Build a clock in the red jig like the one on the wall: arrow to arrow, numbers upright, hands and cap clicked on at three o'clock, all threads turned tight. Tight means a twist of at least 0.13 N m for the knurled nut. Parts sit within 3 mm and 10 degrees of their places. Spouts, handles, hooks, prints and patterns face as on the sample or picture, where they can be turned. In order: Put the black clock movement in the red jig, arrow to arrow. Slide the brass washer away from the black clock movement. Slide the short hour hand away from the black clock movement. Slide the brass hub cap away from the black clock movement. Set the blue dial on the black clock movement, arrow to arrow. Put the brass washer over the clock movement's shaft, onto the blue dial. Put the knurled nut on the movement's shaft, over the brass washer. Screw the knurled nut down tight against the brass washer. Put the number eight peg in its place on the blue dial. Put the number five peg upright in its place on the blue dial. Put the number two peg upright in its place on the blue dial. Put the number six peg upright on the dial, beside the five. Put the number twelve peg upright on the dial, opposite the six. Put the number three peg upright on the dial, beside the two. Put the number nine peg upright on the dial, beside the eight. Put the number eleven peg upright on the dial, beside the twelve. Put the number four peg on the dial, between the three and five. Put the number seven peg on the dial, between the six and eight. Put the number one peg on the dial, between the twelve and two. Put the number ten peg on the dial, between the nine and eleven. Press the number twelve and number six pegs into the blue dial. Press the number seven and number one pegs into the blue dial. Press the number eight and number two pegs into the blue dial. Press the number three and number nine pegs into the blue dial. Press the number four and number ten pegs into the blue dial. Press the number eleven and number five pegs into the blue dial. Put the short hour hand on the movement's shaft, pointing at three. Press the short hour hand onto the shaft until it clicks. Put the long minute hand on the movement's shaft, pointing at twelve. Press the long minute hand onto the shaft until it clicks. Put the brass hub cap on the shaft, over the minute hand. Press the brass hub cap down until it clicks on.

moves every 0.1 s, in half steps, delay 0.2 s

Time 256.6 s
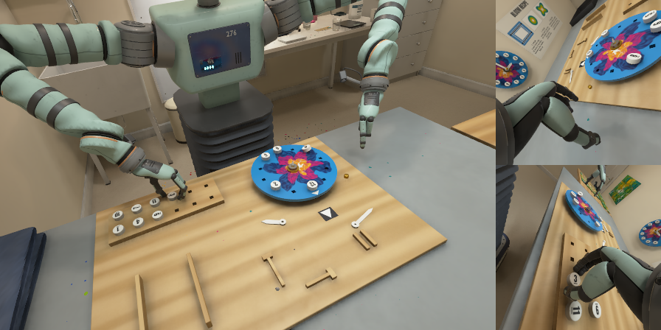C538 R440610366500600500599500489032t513517604i518561605m504562605e364521388 L565600397500600500527500596048t513502603i512420605m505463562e597518477

Rt500504500i500493500m500495500
Ri500491500
Rt500504500i500497500m500495500
Rt500503500i500497500m500495500
Rt500503500i500502500m500495500
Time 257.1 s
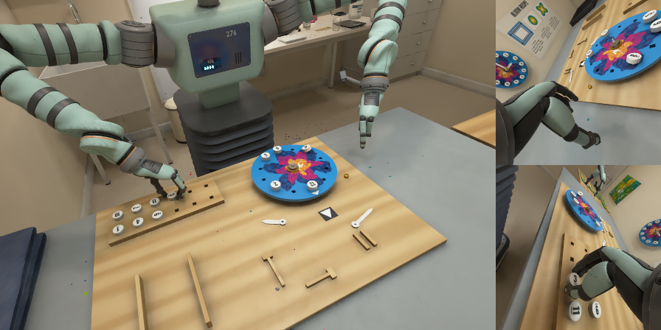C538 R440610366500600500599500489022t513521604i518555605m504557605e364521388 L565600397500600500527500596048t513502603i512420605m505463562e597518477

Rt500503500
Rt499500500i500500501m499500500
Rt500506499i500495499m500498499
Rt501512497i500491498m500496498
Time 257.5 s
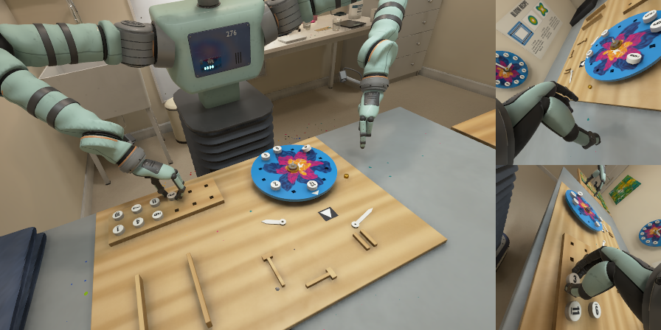C538 R441610366500600500599500489020t513522604i518556605m504555606e364521388 L565600397500600500527500596048t513502603i512420605m505463562e597518477

R499496501t501515496i500490497m500494498
R500478503t501512497i499493498m500495498
R504456502499502499500t501509497i499494498m500494498
R524438505500518500500
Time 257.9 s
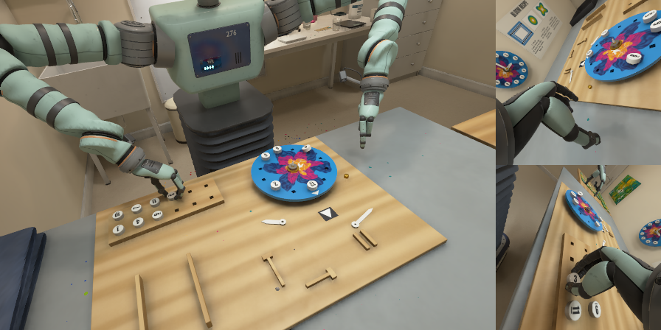C538 R440609366500600500599500489017t513525604i518553605m503554605e364520389 L565600397500600500527500596048t513502603i512420605m505463562e597518477

R544432508500534500500
R555456509500542500500t500511497
R561484509501548501500t500513496i500493498
R565494508500550500500t501515496i500492498m501494498
